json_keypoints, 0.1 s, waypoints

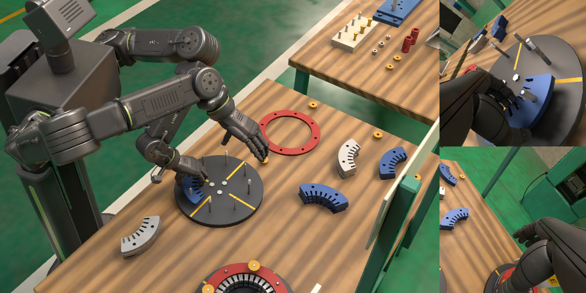R 566 -59 337, 0 0 -100, 100 0 0, 81, tips 13 -10 103, 18 89 104, 3 90 105, -11 90 102, -24 88 86. L 387 9 46, -3 8 -100, -91 -42 -1, 40, tips 13 -12 104, 17 -65 105, 3 -65 105, -11 -66 102, -23 -61 92. Base. Camera 784 -826 1172, -24 65 -72, 94 33 -1
{"right": {"points": [566.2, -59.4, 456.7, 515.6, -59.5, 336.8, 616.2, -59.5, 336.5], "thumb": [12.5, -10.4, 103.3], "index": [17.8, 89.0, 104.3], "middle": [3.3, 89.6, 105.3], "ring": [-10.6, 89.9, 102.2], "little": [-23.7, 87.8, 85.8]}, "left": {"points": [391.1, -1.0, 165.8, 360.0, -3.8, 46.1, 414.9, 21.7, 46.5], "thumb": [12.7, -11.7, 104.5], "index": [17.0, -64.8, 105.3], "middle": [3.1, -64.8, 104.7], "ring": [-10.7, -65.8, 101.9], "little": [-23.2, -60.7, 92.0]}, "base": [0.0, 0.0, 0.000]}

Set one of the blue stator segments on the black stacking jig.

{"right": {"points": [566.3, -60.1, 456.3, 515.8, -60.2, 336.4, 616.4, -60.3, 336.2]}, "left": {"points": [390.6, 0.3, 153.9, 366.6, -0.8, 34.1, 408.3, 18.6, 34.5], "thumb": [11.7, -39.7, 97.5], "index": [18.0, -49.8, 102.3], "middle": [4.3, -53.4, 101.4], "ring": [-10.0, -63.7, 102.1], "little": [-23.1, -60.5, 92.0]}, "base": [0.1, 0.1, 0.000]}
